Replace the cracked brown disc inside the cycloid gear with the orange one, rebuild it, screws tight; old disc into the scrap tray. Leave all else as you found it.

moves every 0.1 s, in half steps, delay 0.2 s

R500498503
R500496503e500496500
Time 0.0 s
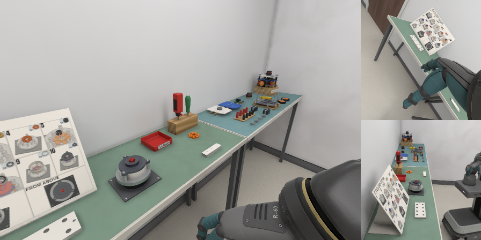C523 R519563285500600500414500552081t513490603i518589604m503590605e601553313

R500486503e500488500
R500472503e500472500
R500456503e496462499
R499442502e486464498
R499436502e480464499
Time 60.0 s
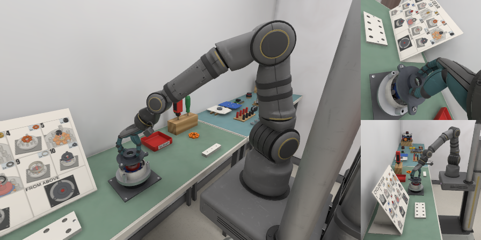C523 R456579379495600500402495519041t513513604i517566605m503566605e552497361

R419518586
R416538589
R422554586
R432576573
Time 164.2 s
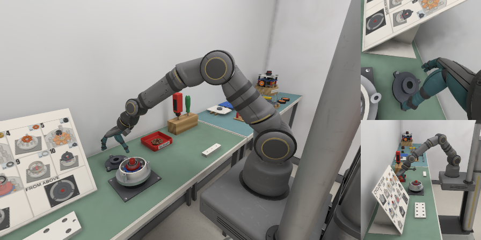C523 R433594403496600501402496519081t513487602i517590604m503590605e526513378

hold
Rm500501500
hold
hold
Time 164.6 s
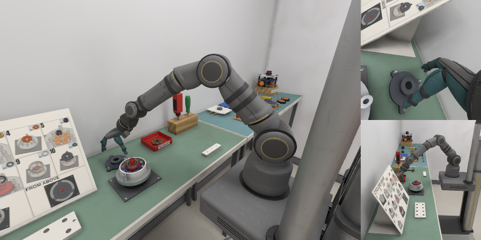C523 R432596403495600501402495519081t513489603i517588605m503589605e526513379

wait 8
R500518500t500502500i500499500m500499500
R500534500t500507502i500496501m500497500
R500544500t500504501i500498500m500495500
R499540502t500508502i501500500m500498501
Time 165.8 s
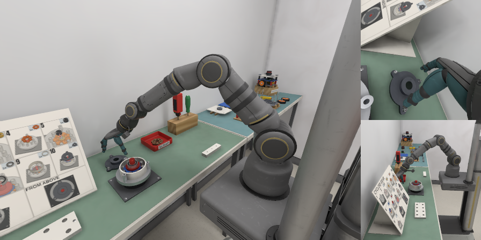C523 R432598403495600501402495519081t513492604i517583606m503589605e525514379

R502534501t500503500i501504499m500498500
R502528501i500502499m500496500
R502520501i500501499
R502512501i500500499
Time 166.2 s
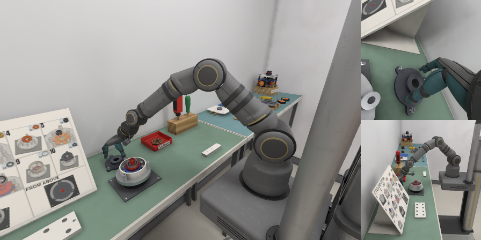C523 R432604403495600501402495519073t513497605i518582606m504585605e523517381

Ri500502499
Ri500503498
Rt500502500i500507498m500499500
Rt500509501i500503499m500497500
Rt500505500i500503498m500495500
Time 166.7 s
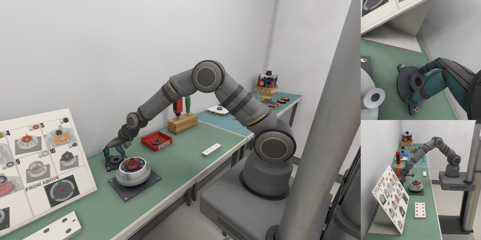C523 R432606403495600501402495519071t513497604i517580607m504582605e523517381

Rt500504500i500502499m500495500
Rt500503499i500503498m500495500
Rt500504500m500495500
Rt500504500i501503498m500495500
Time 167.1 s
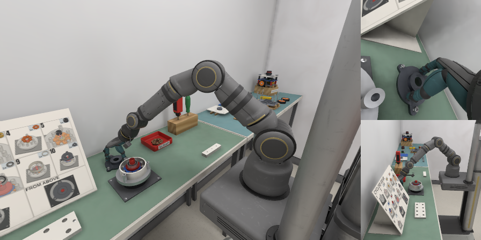C523 R432606403495600501402495519062t513503605i517579607m504577605e523517381

Rt500505500i501504498m500495500
Ri500508498m500495500
Rt500504500i500508498m500495500
Rt500504500m500495500
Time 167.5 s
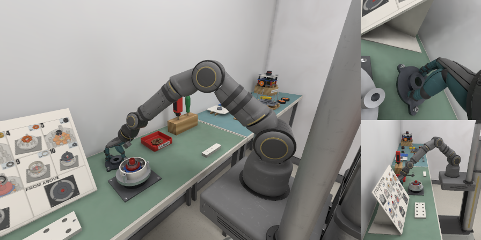C523 R432606403495600501402495519055t513508604i518581607m504570605e523517381

Rt500504500m500495500
Rt500504500m500499500
Rt500505500i500497501m500498500
Rt500513498i500491502m500496499
Rt501520496i500487503m500493498
Ri500489502m500492498
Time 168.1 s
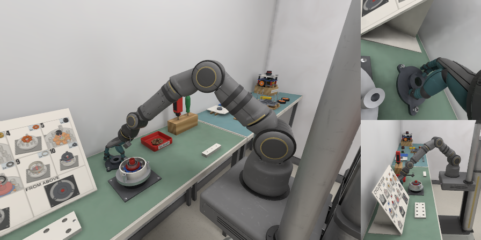C523 R432606403495600501402495519052t513511605i518585606m504567606e523517381

R499490502i500492501m500488498
R502476501t500514497m501486497
R504450498t499515497i500496499m501484496
R508422494
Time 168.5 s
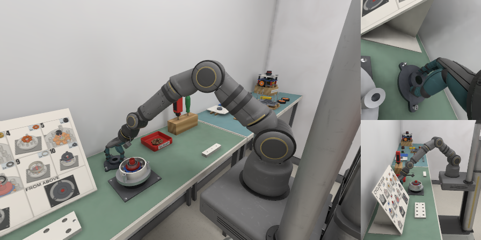C523 R432606403495600501402495519042t514517604i518572608m503570606e523517381

R519402484
R533394470
R550402453
R565418437
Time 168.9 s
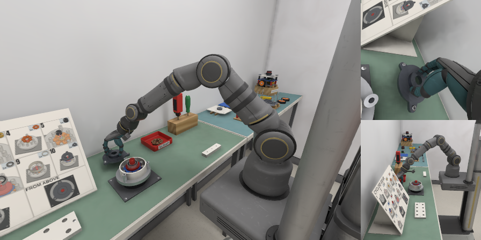C523 R433593402495600501402495519041t514516604i518571607m503569605e529510377

R576436426
R584454417
R584472417
R580490421
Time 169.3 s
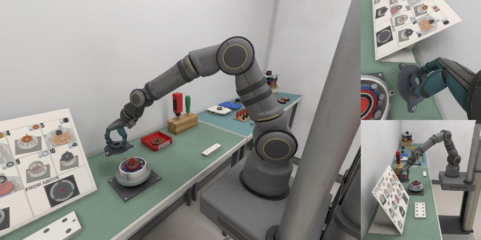C523 R444580391495600501402495519041t514516604i518571607m503569605e543500368

R563506438t498517496i500499500m501485497
R544518458
R523520480
R509514492
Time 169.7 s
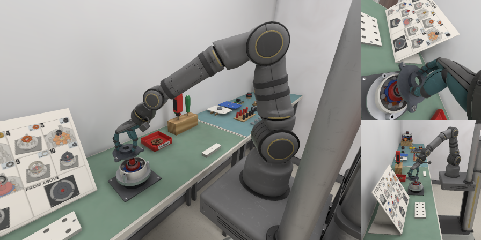C523 R456578378495600501402494519041t513516604i518571607m503569606e554496363

hold
hold
hold
hold
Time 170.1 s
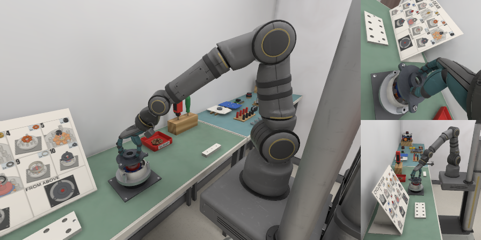C523 R458581376495600501402495519041t513516604i518571607m504569606e554496363

R504500501500498500500
R506502502502496501500
R506508502
R505516504
R503520503
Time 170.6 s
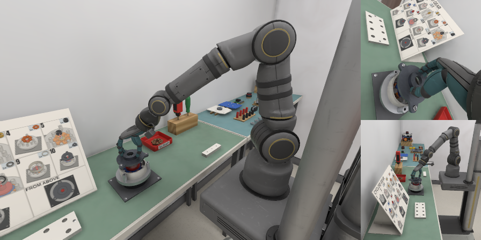C523 R459581376495600501402495518041t513516604i518571607m504569606e554496363

R502522501
R502522501
R502522501
R500516503
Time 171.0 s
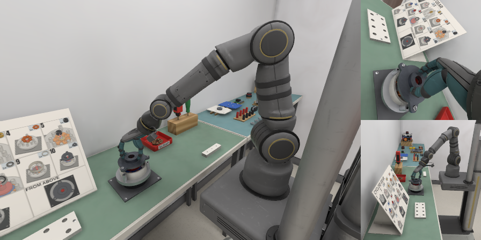C523 R459585376495600502402494517041t513516604i518571607m504569606e552497364

hold
hold
hold
hold
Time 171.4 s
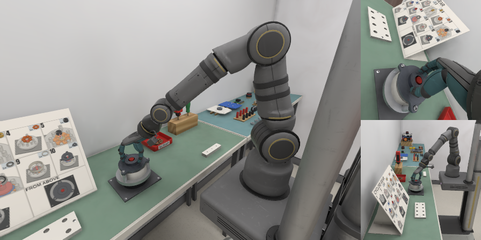C523 R459587376495600502402494517041t513516604i518571607m504569606e551497364

hold
R502500501
hold
R502502501
R500502503t500513498m500488497
R497502503t500504499i500499500m500496499
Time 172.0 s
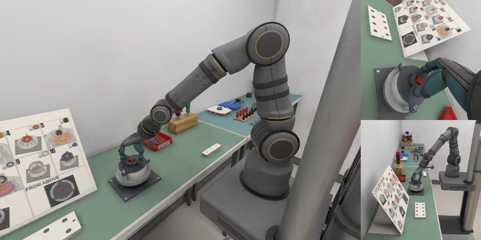C523 R459588376495600502402495517041t513516604i518571607m504569606e551497364

R493500505t500499500i500501500m500501500
Rt500499500i500502500
R496496505t500499500i500503500m500502500
R500482503t500499500i500503501m500503500
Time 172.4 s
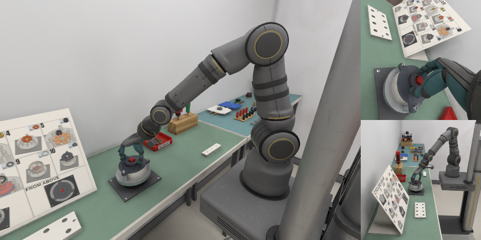C523 R458588377495600502402495517044t513513604i518571607m503570606e550497364

R500468506i500503501m500504500
R502466525501502496500t500493500i500506499m500505500
R501474551505506491500t500491500i500507498
R502484584510510485500i500507498
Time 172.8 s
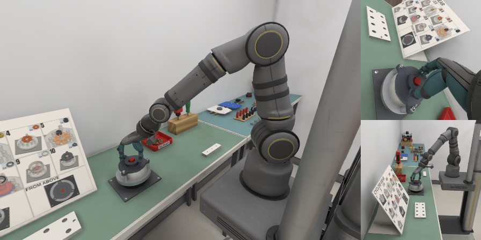C523 R458586377495600502402494517050t513512604i518576608m503572606e551497364

R503490608514512480500t500495500i500507498m500502499
R504492625515514476500t500497500i500505498e462512510
R506494631515516476500t500497500m500502500
R507494630515518476500i500502498
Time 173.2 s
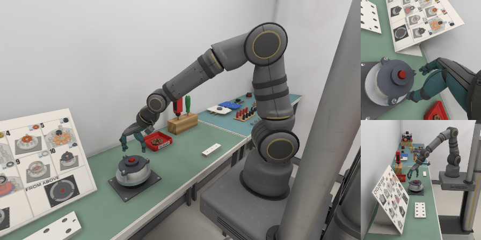C523 R459582391504600507403502523063t513503604i518580607m503577605e549498366

R509494631518518476500t500498500i500503498m500502500
R509494631518518476500t500498500i500501498
R512494631518518476500t500498500m500502500
R516496629518520476500
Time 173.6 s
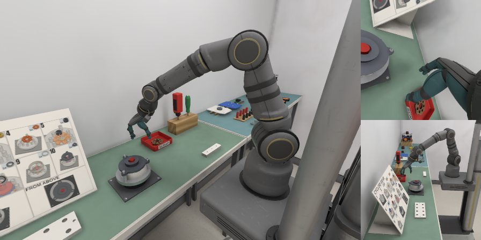C523 R460581413519597515407514533066t513500604i517579607m503579605e540501369

R522496629518520476500t500498500i500502499m500502500
R530498628518522476500
R538498625518522476500t500498500i500502500m500502500
R548498620518522476500
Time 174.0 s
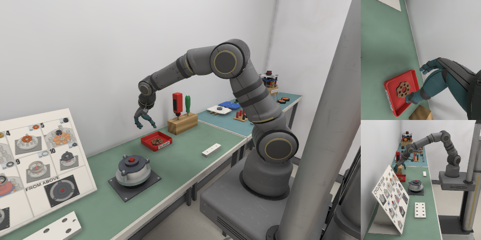C523 R463580433533592520413522543070t513498604i518580605m503580605e533506373

R559498616519522474500t500498500i500502500m500502500
R571500608519524474500m500502500
R582500601519524474500t500498500i500502500m500502500
R590502592519524474500m500502500
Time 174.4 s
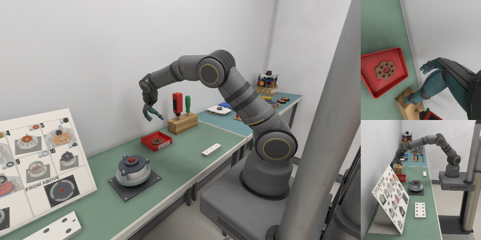C523 R473580456551582524425530558075t513495604i518583605m503583605e525514381

R590502585518524476500t500499500i500501500
R578506572515520479500
R560508556511516483500
R535506533506510490500
